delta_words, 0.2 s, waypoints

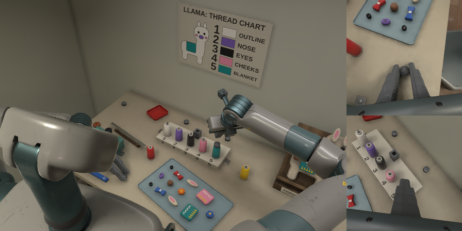R 160 780 793, -10 87 49, 98 0 20, 0. L -197 901 702, 49 86 -12, -24 0 -97, 23. Base. Camera 921, -1 65 76, 100 1 0

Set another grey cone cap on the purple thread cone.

R right 0 tipaway 0 L down 1 close 23 B500500500
